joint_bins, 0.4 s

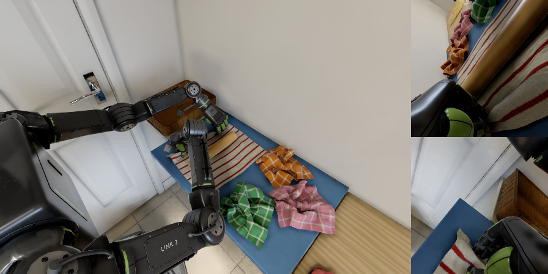R joints 53 7 -56 82 67 -75 -33, 456 91 15, 0 0 -100, 0 100 0, 16, tips 15 29 125, 21 59 125, 4 62 125, -12 56 122, -28 60 109. L joints 63 6 -30 38 66 -71 -87, 665 69 18, 31 -4 -95, 1 100 -4, 0, tips 16 -40 125, 23 -53 126, 5 -48 127, -12 -47 121, -28 -49 109. Torso joints 366. Base. Camera 192 -406 669, 44 54 -72, 74 -67 -4

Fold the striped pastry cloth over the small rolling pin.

128 129 128 130 128 128 128 1 128 133 127 128 123 128 128 124 128 128 123 127 128 122 128 128 128 128 128 128 128 128 0 128 128 128 128 128 128 128 128 128 128 128 128 128 128 128 128 128 128 128
